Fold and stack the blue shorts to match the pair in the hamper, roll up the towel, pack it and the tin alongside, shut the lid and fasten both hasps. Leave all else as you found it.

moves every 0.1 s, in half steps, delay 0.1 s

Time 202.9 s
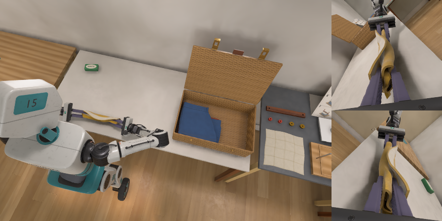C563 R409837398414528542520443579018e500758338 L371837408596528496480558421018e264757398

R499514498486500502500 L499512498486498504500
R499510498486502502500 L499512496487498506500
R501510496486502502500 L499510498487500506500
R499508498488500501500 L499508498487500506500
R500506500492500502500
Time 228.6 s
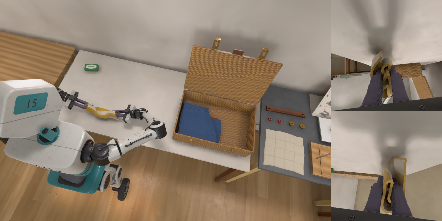C563 R412832410410539521475495403017e497753349 L375832420589539476524505597016e270756403

R497514472495500497500e504498493 L489516474496502507500
R495514474495498497500e504504491 L489514476495502505500
R497516474493498498500e503510489 L489516476495500505500
R497516474493500498500e504504491 L489516476495500505500
R497516474493500498500e502504493 L491516475495502505500
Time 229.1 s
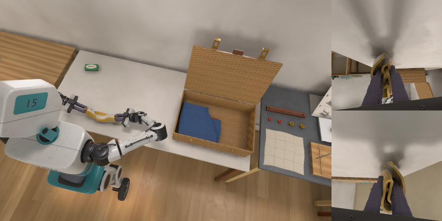C563 R410836404411541519475490404017e498754346 L373836413587541474524510596016e269756402

R498514476493498498500 L490514478495502505500
R500508485 L492510486
R500504494
hold
hold
R504500499499500498517
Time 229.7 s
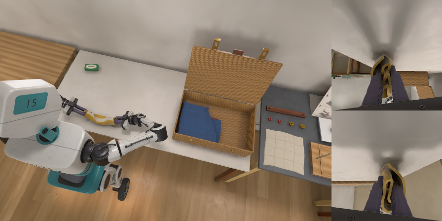C563 R409838399411543517475486404017e498755345 L372838409586543472524514596016e268756401

R505502503
R505504505
R503502505
R502500501
hold
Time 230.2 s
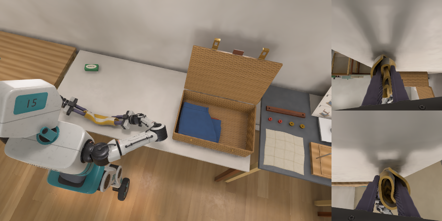C563 R410839400411543517475485404034e498755346 L372839409586543472524514596016e268756401

R502500499
R506500498
R512500497
R519500495
R525498493
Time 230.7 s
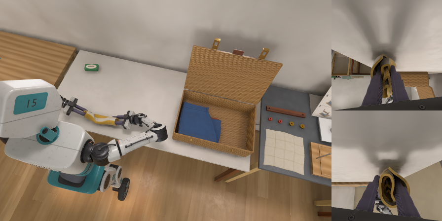C563 R412839400411543517475486404034e498754345 L372839409586543472525514596016e268756401

R531498492e510506475
R537498490
R538500488
R539498490
R541494489 L500500500
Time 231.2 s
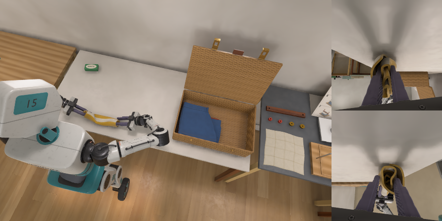C563 R420838397411543517475486404034e501754339 L372838409586543472525514596016e268756401

R542490489
R548486487e510494468
R548482487e510492468
R530488490e506494478
hold
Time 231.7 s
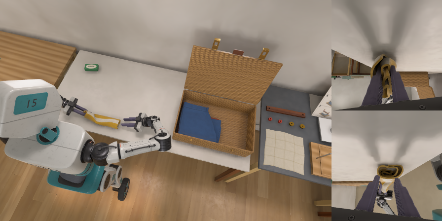C563 R434835394412544517475486404034e503752332 L372838409586543472525514596016e268756401

hold
hold
hold
R496490501499498490510
R494480500501496479520
R490478501502496475500e507468481
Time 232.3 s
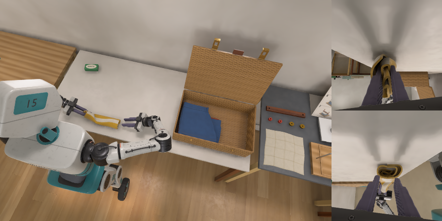C563 R434834394413546516475486404034e504750330 L372839409586543472525514596016e268756401

R484482500500498475531e506478482
R480484503500498475500e503484489
R478488502500498475513e501482502
R470494504499498473500e496484518
R460496507497498472509e493482535
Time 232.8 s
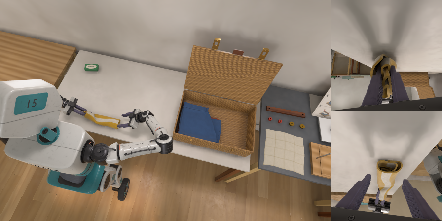C563 R429829394426565514475493403075e505744327 L372838409586543472525514596016e268756401

R448498508497498472500e489482553
R440498510499500473510e479480568
R437498513501500473500e472470580
R439500512499500473500
R443504513496500478500
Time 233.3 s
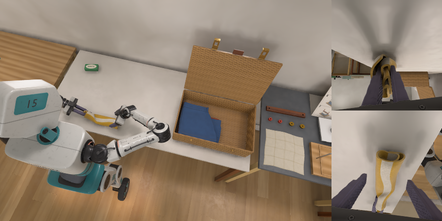C563 R416828396443581513475498403094e501738343 L372839409586543472525514596016e268756401

R447508512495500483500e451486579
R449512512496502485500
R451518509496500486503e453510562
R455516504497496490500e477570531 Le500498500
R474512505498500492500e504624493
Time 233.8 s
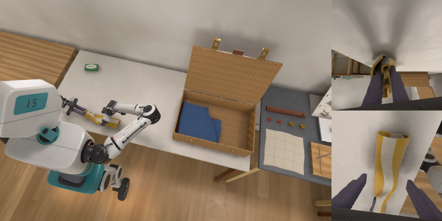C563 R401830399459591510475500403094e486734364 L372838409586543472525514596016e268756401

R491512506500504492500e502620483
R492514508500502492500e488588493
R483516507e482560501
R481520505e482542503
R483524505e483530505
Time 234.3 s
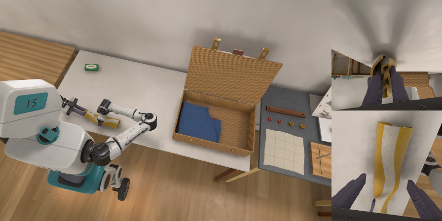C563 R394835401467594508476500403097e484760364 L372838409586543472525514596016e268756401

R483526505e485528504
R485528504e485532500
R488530503
R492532502
R494532502
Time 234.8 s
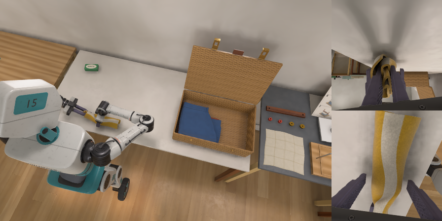C563 R390842402467594508476500403097e480769364 L372838409586543472525514596016e268756401

R496520501
hold
hold
R500500500500502500497
R501500502
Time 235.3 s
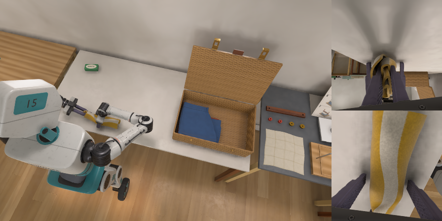C563 R389847402467594509476500403097e478771364 L372838409586543472525514596016e268756401

hold
hold
R500498500500498500497
hold
R500500500500500500497
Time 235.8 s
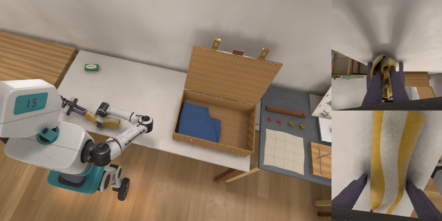C563 R389846402467594509476500403091e478771364 L372838409586543472525514596016e268756401

hold
R500500500500500500497
hold
R500500500500500500497
hold
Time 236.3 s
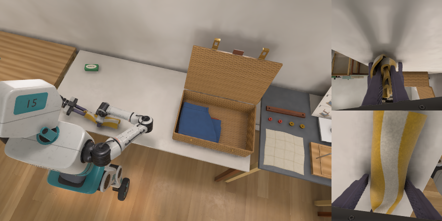C563 R389846402467594509475500403082e478771364 L372838409586543472525514596016e268756401

R500500500500500500497 L500500500501500502518
L501500504
R500500500500500500497 L500502508500500500500
hold
R500500500500500500497
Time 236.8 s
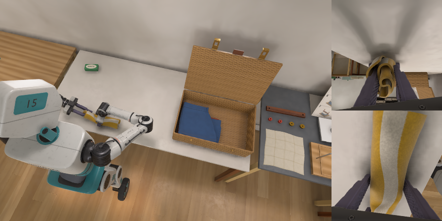C563 R389846402467594509475500403076e478771364 L372839410586544472524514596034e268756402

L498500501
R500500500500500500497
L492500502
R500500500500500500497 L486500504
L479500506
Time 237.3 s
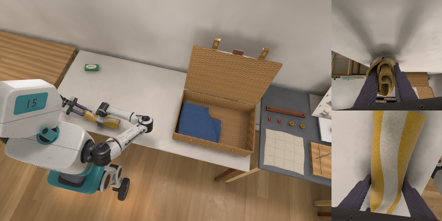C563 R389846402467594509475500403067e478771364 L371839410586543472525514596034e268756401

R500500500500500500497 L471498508
L463498510
R500500500500500500497 L461500510
L459498511
R500500500500500500497 L458496511
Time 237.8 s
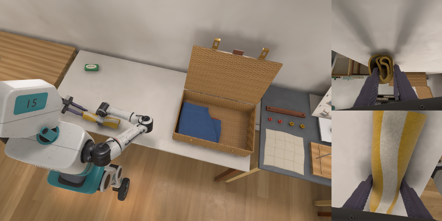C563 R389846402467594509475500403061e478771364 L362838413586544472524514596034e264755399

L454494512e476500480
R500500500500500500497 L452490513
L446486515
R500500500500500500497 L448484514
L469490508
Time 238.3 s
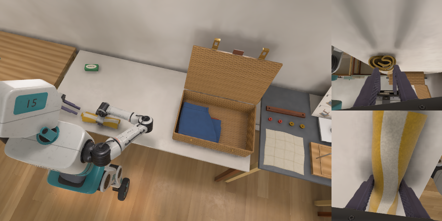C563 R389846402467594509475500403055e478771364 L349836416586544472524514596034e258753394

R500500500500500500497
L500500500
R500500500500500500497
hold
R500500500500500500497
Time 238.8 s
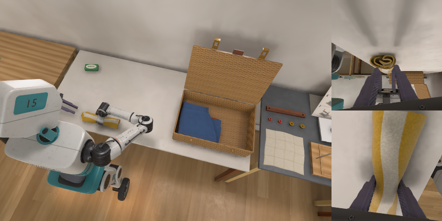C563 R389846402467594509475500403047e478771364 L345835417586544472525514596034e257752393

hold
R500502500500500500497
hold
R500500500500500500497
L500498500502500499504
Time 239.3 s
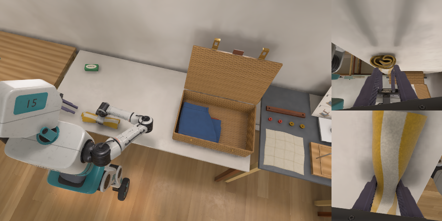C563 R389847402467594509475500403041e478771364 L345835417586544472525514596034e257752393

R500498500500500500497 L496488507513500501500
R502494499500498500500 L492476515526498503508
R502490499500496500497 L492470517532496504500
R502488501500496500500 L493470519532498504504
R502488501500496500497 L494472522530498504500
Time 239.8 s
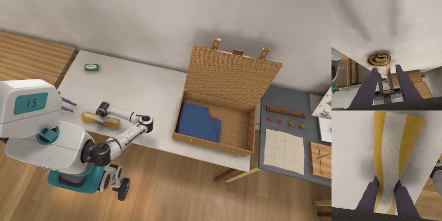C563 R389845402466594508477500403033e479770364 L344830420585550482523496597046e252748388

R502486501 L494472524530498504504
R502484499500498500497 L496472524532498504500
R504482501500496500500 L498472525532498504506
R504480501499490498497 L500474529530500504500
R507478502499486498500 L500474531531500506506
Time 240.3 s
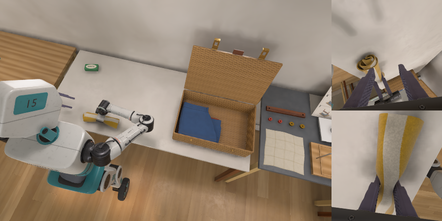C563 R390841402466594507480500402028e480768364 L343823426583556498522470593056e245744380

R507474502500486500497 L502474532531502508500
R509472502500486500500 L504474536532502510507
R511470503499486498497 L505474540532502510500
R513466503499486498500 L505476542532502510506
R513462503499484498497 L508476544531502508500
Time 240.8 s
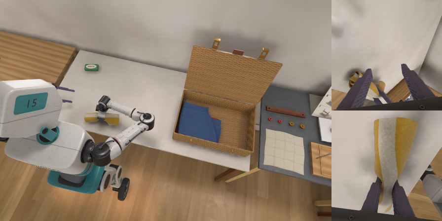C563 R392834403467594503493500400023e481764366 L343816436578561515527446580069e244741377

R513464503498486499500 L509476543529500509500e502498506
R509478502498492501500 L505486528518500506500e501502502
R502494499500496500500 L502496508
hold
hold
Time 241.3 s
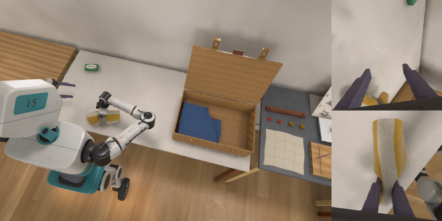C563 R395827404467595499503500400021e482760366 L345811444574562526532433567075e245740378

hold
hold
hold
hold
hold
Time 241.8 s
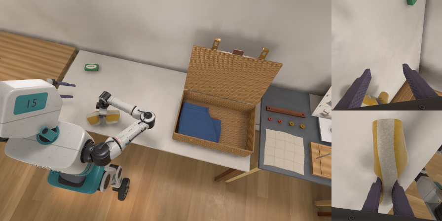C563 R395827404468595499503500400021e482760366 L345811444574562526531433568075e245740378

hold
hold
hold
hold
hold
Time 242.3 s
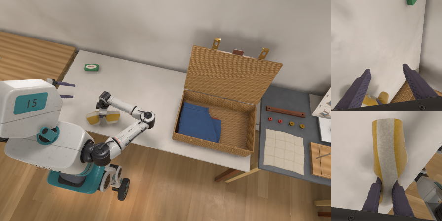C563 R395827404468595499503500400021e482760366 L345811444574562526531433568075e245740378

hold
hold
hold
hold
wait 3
R508484500500488500500 L501492520510502508506
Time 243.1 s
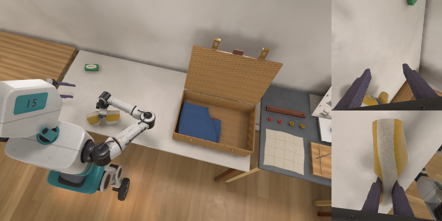C563 R395827404468595499503500400021e482760366 L345811444574562526531433568075e245740378

R516470500500476500500 L504484538521504517511
R520466499500472500500 L506480546524504520500e517478524
R520468497500472500500 L506482546522504521517e519486526
R520466499500472500500e503476503 L506482546524506520500e519486526
R520468497499472498500 L506482546524504520506e519486524
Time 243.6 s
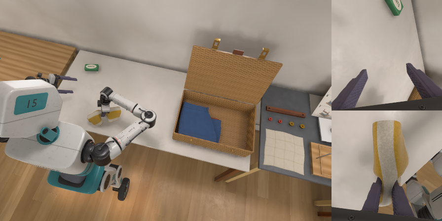C563 R399819403468595493524501403021e483756366 L346807454565567536545428553092e248736383

R520468497499472498500 L504484547524504520500e524484527
R520468497500472500500 L504486547524504520506
R522468496500472500500 L506486546524504519500
R521470494499472498500 L508486544524504519506
R521470494499474498500 L506488544524504520500
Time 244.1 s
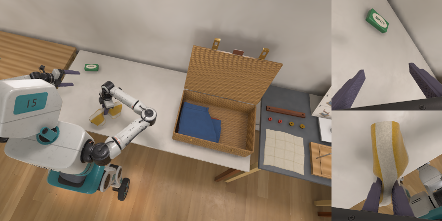C563 R405810402472595485549500413021e484751367 L348803467554569548561429534110e254732390

R521470494500474500500 L506490546522504521500
R521470494500474500500 L506492546517506524500e537480529
R521470494502474499500 L508492545512508528505e546470533
R523472492501474498500 L506492544508508529500e550470532
R525472491499474498500 L506492544508506529500
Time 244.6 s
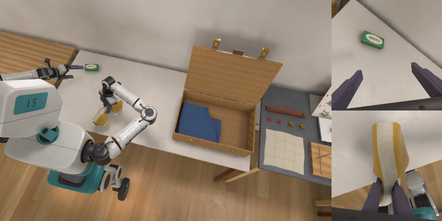C563 R411802401477595480569501427021e484747367 L349800479541572556578441519115e263727398

R523472492500474500500 L508492545508506529500
R523470492502476499500 L508492545508508529505
R525472491501476498497 L508492544508508529500
R524472489499474498500 L508494544510506528503
R524472489500474500500 L508496544510506528500
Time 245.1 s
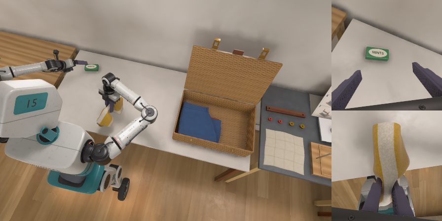C563 R418794398484596476584500446021e485743366 L351798492524577559593464510123e278722406

R526474489500476500500 L508496544508508529500
R526474489501476498500e508462490 L508496544508508529500
R524474489501474498500e509448487 L508496545508508529505
R524472487500474500500e507458488 L508496545509508527500
R524476487500476500500e507466488 L509496541509506525500e553512513
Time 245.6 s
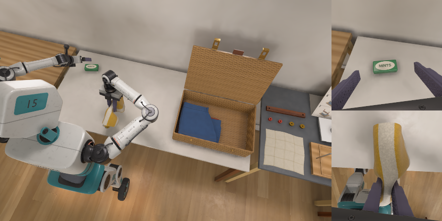C563 R425787395491596474594500467020e487735364 L353797504507577563600490501128e295721412

R514486492500486500500e504480493 L504502524505504517500e531516508
hold
R500500500
hold
hold
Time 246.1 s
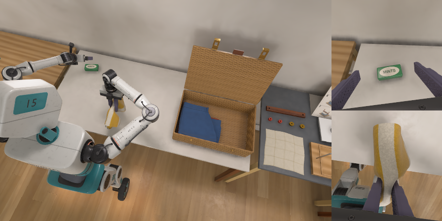C563 R427784394493596473597500475020e488731362 L354797508501576565600500498128e302723414

hold
R500498500e498502501 L500504500e500506500
Re498506501 L500512500e500514500
Re498510501 L500518500e500520500
Re496512501 L501522502e500522500
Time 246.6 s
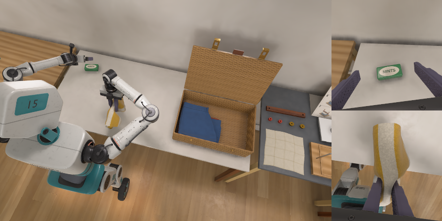C563 R427785394493596473597500475020e487731362 L354799508501576565600500498128e302725414

Re496514501 L500528500e500528500
Re494516502 L500532500e500532500
R500498500e494520502 L500536500e500536500
Re492520502 L500538500e500538500
Re492522502 L500540500e500540500
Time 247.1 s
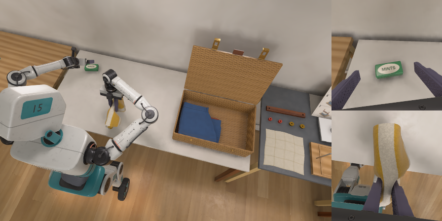C563 R427784394493596473597500475020e487736363 L354808508501576565600500498128e302733414

Re492522502 L500540500e500540500
Re492522502 L500540500e500542500
R500500500e490522503 L502542499e500542500
Re490522503 L500540500e500540500
R500500500500498500500e490520503 L500538500e500538500
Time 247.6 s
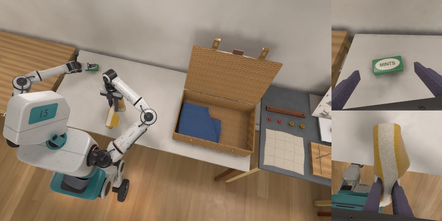C563 R427784394493596473597500475020e485742363 L354819508501576565600500498128e302744414

R500500500e492518502 L500534500e500534500
Re494510500 L500530500e500530500
Re493504496 L500526500e500526500
R500502500e495500495 L500522500e500522500
Re497500495 L500516500e500516500
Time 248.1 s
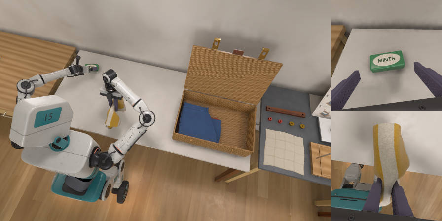C563 R427784394493596473597500475020e483745363 L354828509501576565600500498128e302753414

L500510500e500510500
hold
hold
hold
hold
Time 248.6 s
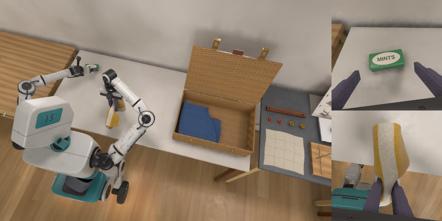C563 R427784394493596473597500475020e482745362 L354829508501576565600500498128e302756414

hold
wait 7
L500520525500498500500
L501540549
L503546551500498500500
L503536543502498499500
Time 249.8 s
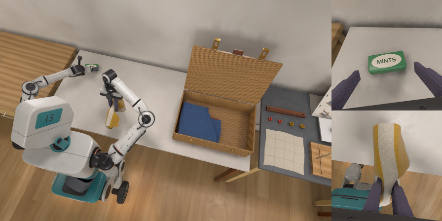C563 R427784394493596473597500475020e482746362 L354832512501576565600500499128e307761415

L501530535
L500528529
L500524523
L501522518
L502518514
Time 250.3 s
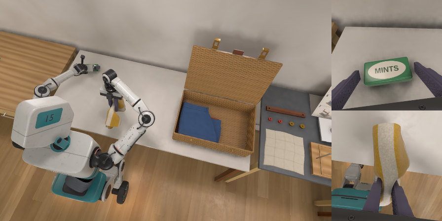C563 R427784394493596473597500475020e482746362 L354842523500576565600500500128e316773416

L501512510
L500506506
hold
hold
hold
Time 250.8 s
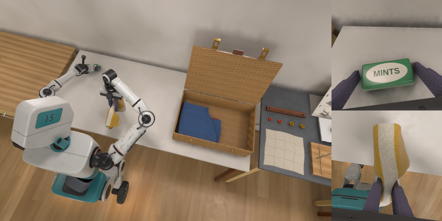C563 R427784394493596473597500475020e482746362 L355845525500575566600500500128e321777416

hold
hold
hold
L501498502
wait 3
L500502500500500500495
hold
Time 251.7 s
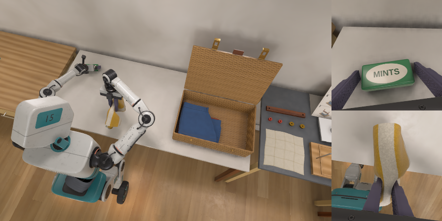C563 R427785394493596473597500475020e482746362 L355845525500575566600500500128e321777416

hold
L500500500500500500495
hold
L500500500500500500495
hold
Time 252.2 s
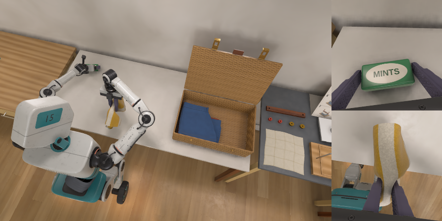C563 R427785394493596473597500475020e482746362 L355845525500575566600500500118e321777416

L500500500500500500495
hold
L500500500500500500495
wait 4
L499488496
L500478494500502500500
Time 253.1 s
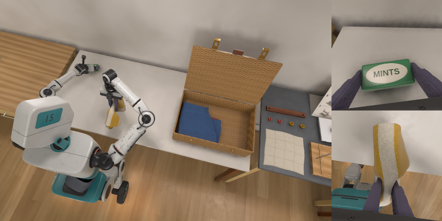C563 R427785394493596473597500475020e482746362 L355845525500575566600500500109e321777416

L499472488500504500500
L498472484500504500500
L499468480500504500500
L500466477498504501500
L499464471498512501500
